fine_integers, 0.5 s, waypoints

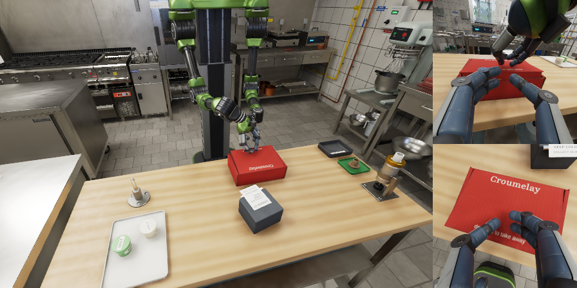R 716 -3 111, 54 19 -82, 34 -94 0, 14, tips 0 -16 145, 12 15 146, -12 15 147. L 621 24 110, 98 -21 -4, -21 -98 0, 14, tips 0 16 146, 12 -15 147, -12 -16 147. Base. Camera 1401 -328 672, -79 18 -58, 22 97 -1
71624,-256,11104,-28565,-5005,-9059,1404,0,-1595,14550,1151,1489,14615,-1152,1547,14696,62075,2415,10951,21529,-2301,20692,1405,0,1576,14586,1151,-1501,14654,-1151,-1576,14695,0,0,0

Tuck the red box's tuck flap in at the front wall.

71382,-202,9126,-28570,-4995,-9033,1499,0,-1621,14558,1151,1538,14664,-1152,1675,14758,62032,2422,10939,21518,-2298,20696,1448,0,1567,14589,1151,-1538,14667,-1152,-1593,14663,6,-21,1
